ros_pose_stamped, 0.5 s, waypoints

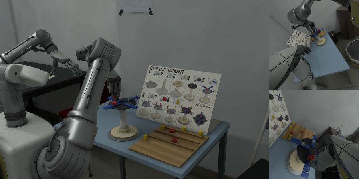R 549 76 190, 0 0 -100, -22 -97 0, 11, tips 15 30 134, 17 68 136, 7 49 68, -11 47 61. L 509 449 235, 0 0 -100, -36 93 0, 104, tips 6 35 118, 25 -136 118, 7 -137 118, -12 -138 114. Base. Camera -252 -830 611, 68 66 -31, 68 -73 -5
right_pose: {position: {x: 0.5493, y: 0.0756, z: 0.1895}, orientation: {x: 0.994, y: -0.113, z: 0.000, w: 0.002}}
right_gripper: {position: 0.0115}
right_thumb: {thumb_x: 0.0152, thumb_y: 0.0304, thumb_z: 0.1343}
right_index: {index_x: 0.0173, index_y: 0.0677, index_z: 0.1356}
right_middle: {middle_x: 0.0074, middle_y: 0.0486, middle_z: 0.0677}
right_ring: {ring_x: -0.0109, ring_y: 0.0469, ring_z: 0.0607}
left_pose: {position: {x: 0.5087, y: 0.4487, z: 0.2350}, orientation: {x: 0.182, y: -0.983, z: 0.002, w: 0.001}}
left_gripper: {position: 0.1037}
left_thumb: {thumb_x: 0.0061, thumb_y: 0.0352, thumb_z: 0.1175}
left_index: {index_x: 0.0245, index_y: -0.1361, index_z: 0.1179}
left_middle: {middle_x: 0.0067, middle_y: -0.1368, middle_z: 0.1183}
left_ring: {ring_x: -0.0116, ring_y: -0.1376, ring_z: 0.1140}
base: {forward: 0.0000, left: 0.0000, turn_left: 0.000}

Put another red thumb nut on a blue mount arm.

right_pose: {position: {x: 0.5506, y: 0.0729, z: 0.1929}, orientation: {x: 0.973, y: 0.230, z: -0.001, w: 0.002}}
right_gripper: {position: 0.0173}
right_thumb: {thumb_x: 0.0150, thumb_y: 0.0269, thumb_z: 0.1341}
right_index: {index_x: 0.0174, index_y: 0.0717, index_z: 0.1345}
right_middle: {middle_x: 0.0074, middle_y: 0.0476, middle_z: 0.0697}
right_ring: {ring_x: -0.0109, ring_y: 0.0459, ring_z: 0.0627}
left_pose: {position: {x: 0.5091, y: 0.4487, z: 0.2347}, orientation: {x: 0.182, y: -0.983, z: 0.001, w: 0.002}}
left_thumb: {thumb_x: 0.0058, thumb_y: 0.0351, thumb_z: 0.1175}
left_middle: {middle_x: 0.0066, middle_y: -0.1369, middle_z: 0.1182}
left_ring: {ring_x: -0.0116, ring_y: -0.1376, ring_z: 0.1141}
base: {forward: 0.0000, left: -0.0001, turn_left: 0.000}
